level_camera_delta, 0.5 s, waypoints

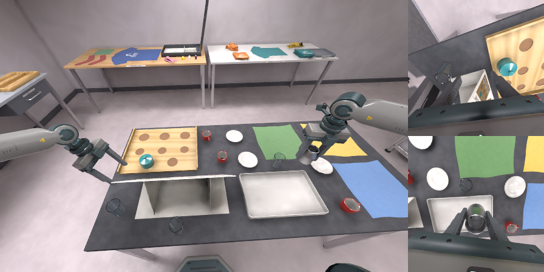R 437 530 383, 0 100 0, 99 0 -15, 55. L -394 604 351, 37 93 -4, 12 -1 99, 89. Base. Camera 731, -1 72 69, 100 1 0

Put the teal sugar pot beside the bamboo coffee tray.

R500500500500500500495 L513514382499500499500 B500500500
